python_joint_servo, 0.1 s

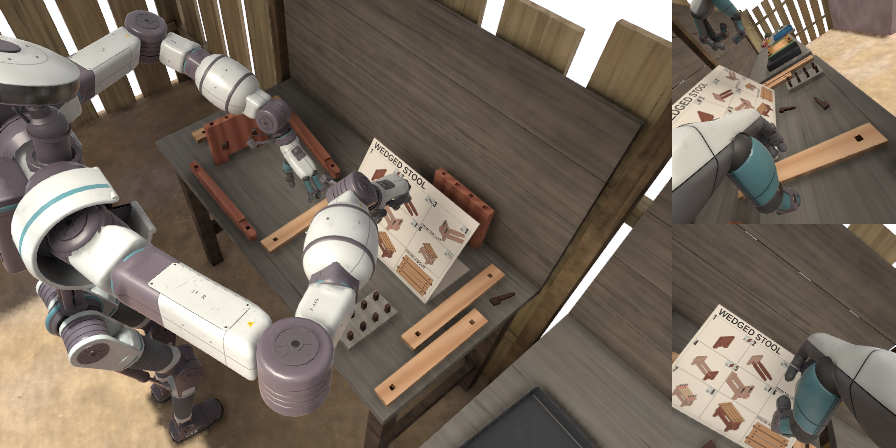R joints 121 75 -116 120 44 -48 64, 682 -366 288, 21 -1 -98, 98 3 21, 15, tips 24 34 133, 26 83 135, 9 54 93. L joints 97 36 -105 102 89 -36 -16, 624 -30 109, 0 0 -100, -21 98 0, 67, tips 21 -14 153, 30 -101 155, 6 -102 154. Torso joints 531. Base. Camera 53 -946 1323, 37 48 -79, 79 -61 0
right.servo_j([2.107, 1.307, -2.026, 2.091, 0.767, -0.841, 1.114])
right.gripper.move(0.015)
right.move_thumb(0.024, 0.034, 0.133)
right.move_index(0.026, 0.083, 0.135)
right.move_middle(0.009, 0.054, 0.093)
left.servo_j([1.688, 0.626, -1.837, 1.777, 1.546, -0.622, -0.272])
left.gripper.move(0.067)
left.move_thumb(0.021, -0.014, 0.153)
left.move_index(0.030, -0.101, 0.155)
left.move_middle(0.006, -0.102, 0.154)
torso.move(0.531)
base.move(0.000, 0.000, 0.000)

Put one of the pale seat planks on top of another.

right.servo_j([2.110, 1.307, -2.019, 2.091, 0.773, -0.855, 1.127])
right.move_index(0.025, 0.082, 0.135)
left.servo_j([1.635, 0.546, -1.820, 1.682, 1.632, -0.634, -0.449])
left.gripper.move(0.068)
left.move_thumb(0.022, -0.013, 0.153)
left.move_index(0.030, -0.102, 0.155)
left.move_middle(0.006, -0.103, 0.154)
